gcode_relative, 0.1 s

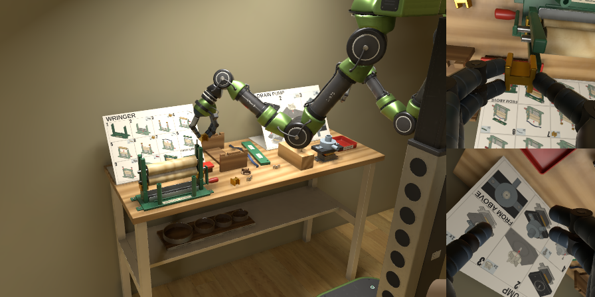R 602 -198 282, 38 2 -93, -73 61 -29, 55, tips 0 -37 145, 12 35 146, -12 36 146. L 493 610 249, 17 -1 -98, 0 100 -1, 24, tips 0 20 144, 12 -21 146, -12 -21 146. Base. Camera -867 1239 840, 81 -43 -40, -46 -89 1

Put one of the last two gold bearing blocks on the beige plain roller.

T1 G91 G1 X0.0 Y0.0 Z0.0 A0.0 B0.0 C0.0 S55.8
T2 G91 G1 X-0.1 Y2.7 Z-4.0 A0.0 B0.0 C0.0 S9.8
